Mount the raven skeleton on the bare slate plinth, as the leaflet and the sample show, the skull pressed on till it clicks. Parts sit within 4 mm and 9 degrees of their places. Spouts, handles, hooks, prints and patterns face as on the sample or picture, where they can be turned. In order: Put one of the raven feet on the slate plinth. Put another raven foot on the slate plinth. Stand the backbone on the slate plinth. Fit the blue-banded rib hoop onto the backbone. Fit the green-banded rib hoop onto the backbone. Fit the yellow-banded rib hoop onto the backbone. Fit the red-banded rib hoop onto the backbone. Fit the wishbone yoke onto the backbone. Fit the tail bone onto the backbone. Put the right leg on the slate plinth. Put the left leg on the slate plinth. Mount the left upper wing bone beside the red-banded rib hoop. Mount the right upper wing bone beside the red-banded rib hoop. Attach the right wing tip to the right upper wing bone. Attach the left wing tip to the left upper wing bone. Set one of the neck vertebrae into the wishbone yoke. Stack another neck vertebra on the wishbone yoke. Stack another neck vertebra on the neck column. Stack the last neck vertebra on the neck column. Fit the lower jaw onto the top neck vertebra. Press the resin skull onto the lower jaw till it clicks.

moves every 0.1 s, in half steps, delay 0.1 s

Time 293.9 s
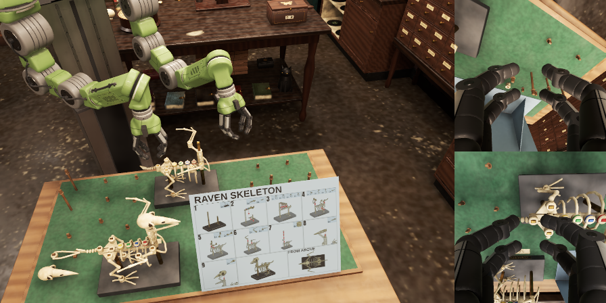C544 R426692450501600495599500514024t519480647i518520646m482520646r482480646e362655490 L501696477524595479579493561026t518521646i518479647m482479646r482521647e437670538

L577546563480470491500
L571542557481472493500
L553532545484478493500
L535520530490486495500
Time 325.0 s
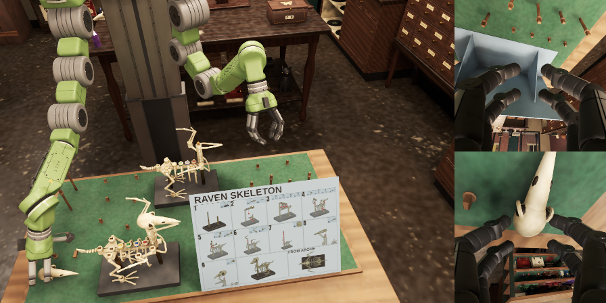C544 R346733365472591470547485413044t519470647i518530647m482530647r482470647e362662461 L521677446518588456592500538024t518520646i518480647m482480646r482520647e473671521

Rt500506500i500495500m500495500r500506500
Rt500501500i500499500m500495500r500506500
Ri500500499m500495500r500506500
Rm500495500r500506500
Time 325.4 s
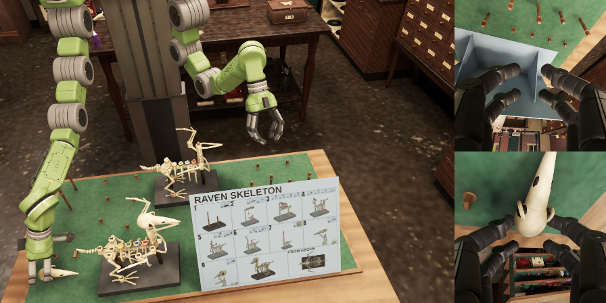C544 R346733365473591470547485413037t519475648i518527647m482524647r482477647e362662461 L521677446518588456592500538024t518520646i518480647m482480646r482520647e473671521

Rm500495500r500506500
Rm500495500r500506500
Ri500501501m500495500r500506500
Rm500495500r500506500
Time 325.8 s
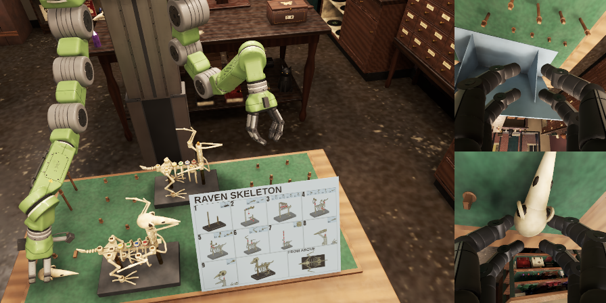C544 R346733365472591470547485413038t519474647i518528646m482518647r482485647e362662460 L521677446518588456592500538024t518520646i518480647m482480646r482520647e473671521

Rm500495500r500506499
Rt500501499m500495500r500506499
Rm500495500r500506500
Rm500495500
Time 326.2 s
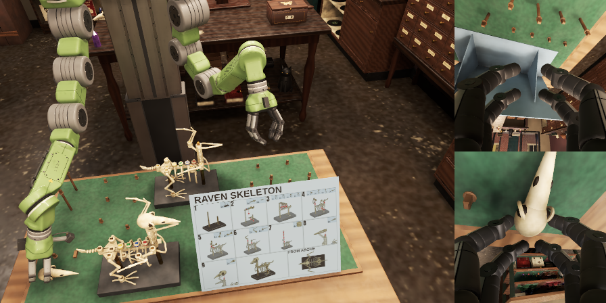C544 R346733365473591470547485413039t519474647i518529647m482513647r482491646e362662460 L521677446518588456592500538024t518520646i518480647m482480646r482520647e473671521

Rm500495500r500503500
Rm500494500
Rt500508498i500488497m500489495r500511495
Rt500523491i500467487m500471481r500530480
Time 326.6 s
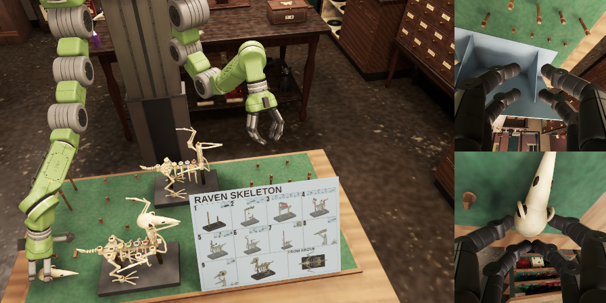C544 R346733365473591470547485413039t519474647i518529647m482508647r482494647e362662460 L521677446518588456592500538024t518520646i518480647m482480646r482520647e473671521

Rt500535482i500452472m500458464r500544462
R499496503t500537480i500450469m500456460r500546458
R499490503t499537480i500450469m500456461
R499482503r500546459
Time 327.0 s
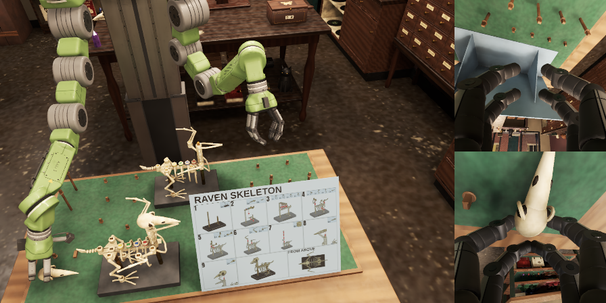C544 R346734365472591470547485413032t519477646i518525646m482505645r482496646e362662461 L521677446518588456592500538024t518520646i518480647m482480646r482520647e473671521

R501470502
R501458502t500536480
R504456507
R509466515
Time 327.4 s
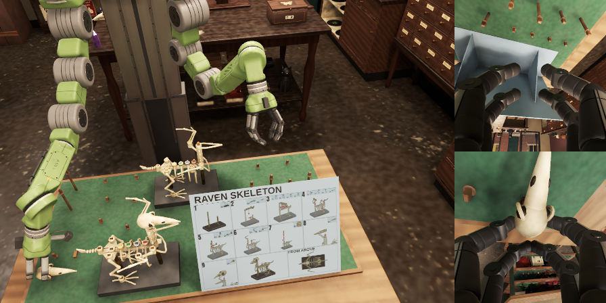C544 R346729365472591469547485413031t518478645i518525646m482505645r482496646e362662461 L521677446518588457592500538024t518520646i518480647m482480646r482520647e473671521

R528462527
R550460542
R567454555
R576450561
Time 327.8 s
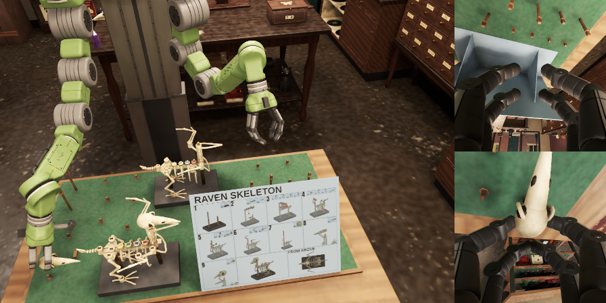C544 R352721370473591469547485413031t519478645i518525646m482505645r482496646e364666466 L521677446518588457592500538024t518520646i518480647m482480646r482520647e473671521

R578448565
R579448567
R580448565501500497500
R579448564
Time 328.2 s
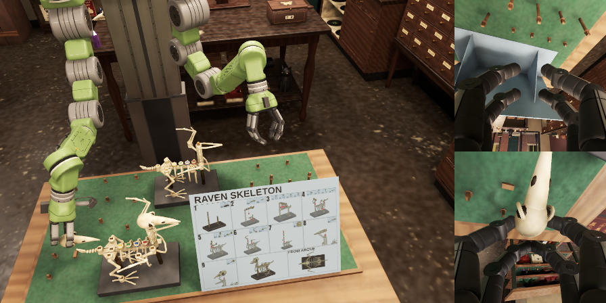C544 R367711382473591469547484413031t519478645i518525646m482505645r482496646e370670476 L521677446518588456592500538024t518520646i518480647m482480646r482520647e473671521

R578450562
R577450563
R578450565502502499500
R579448564
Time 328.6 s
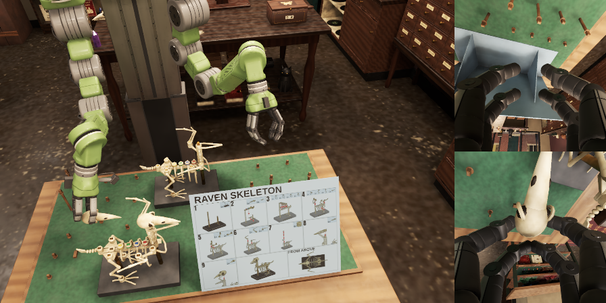C544 R383701395474591468547484413031t519478645i518525646m482505645r482496646e376671483 L521677446518588457592500538024t518520646i518480647m482480646r482520647e473671521

R579450564503500498500
R580452565
R580456565
R582458564
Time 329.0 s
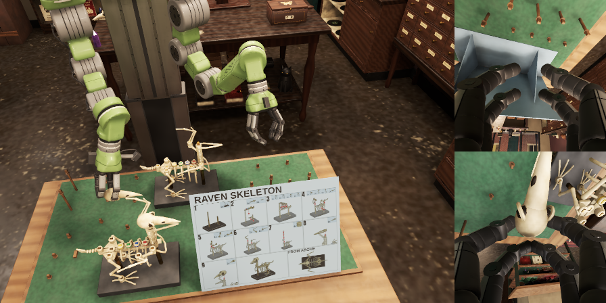C544 R400690407475592469547484413031t519478645i518525646m482505645r482496646e382667488 L521677446518588456592500538024t518520646i518480647m482480646r482520647e473671521

R582460564501502497500
R583462566
R583464566
R585466565
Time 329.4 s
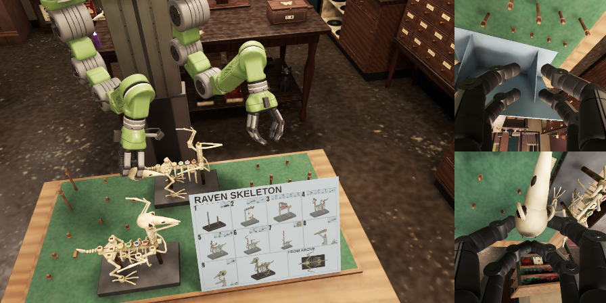C544 R417682420475592469546483413031t519478645i518525646m482505645r482496646e388660492 L521677446518588457592500538024t518520646i518480647m482480646r482520647e473671521

R585468565
R583468566501500497500
R583466566
R584466563
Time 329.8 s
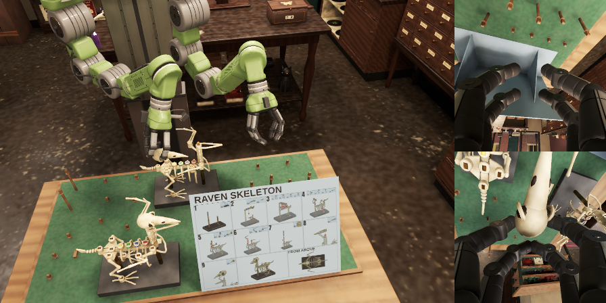C544 R435676434475592469546483413031t519478645i518525646m482505645r482496646e396650498 L521677446518588456592500538024t518520646i518480647m482480646r482520647e473671521

R581468563
R577470560501498497500
R563476553e533454515 Le502502499
R545488538
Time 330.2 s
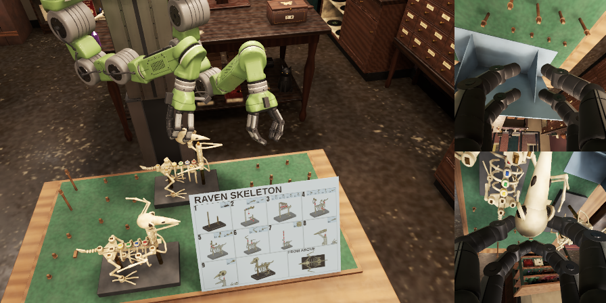C544 R452669446476592469546483413031t519478645i518525646m482505645r482496646e404639502 L521677446518588456592500538024t518520646i518480647m482480646r482520647e473671521

R523504521
R506520510e506510501 Le502502499
R497518502e502510499
Re501504497
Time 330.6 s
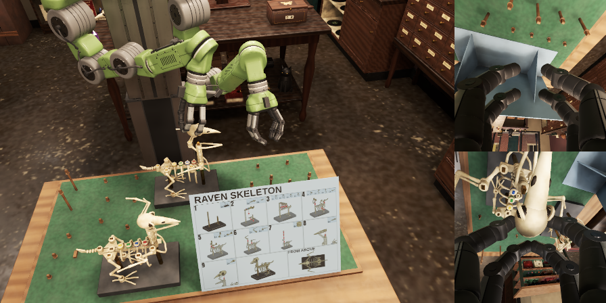C544 R459670451477592469547483413031t519478645i518525646m482505645r482496646e407636503 L521677446518588456592500538024t518520646i518480647m482480646r482520647e473671520

hold
hold
R499498503
hold
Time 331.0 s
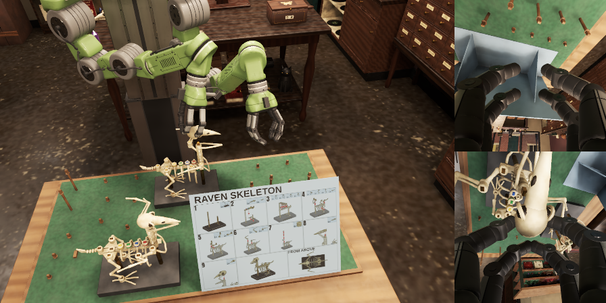C544 R458671451477592470547483413031t519478645i518525646m482505645r482496646e407637503 L521677446518588456592500538024t518520646i518480647m482480646r482520647e473671520

R498500504499502498500
R498504504498504497500
R499508506495504496500
R501510506495504496500
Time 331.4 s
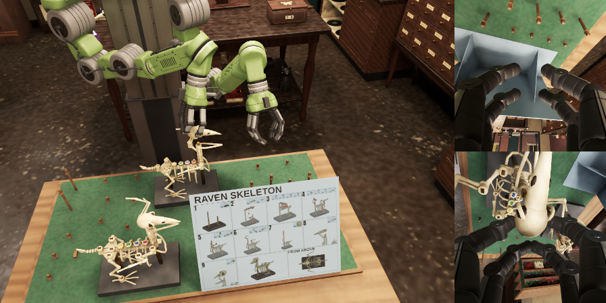C544 R459671451478592469545482413031t519478645i518525646m482505645r482496646e407637504 L521677446518588456592500538024t518520646i518480647m482480646r482520647e473671520

R503510508496504498500
R503508508496504498500
R503510508495504496500
R501510506495504496500
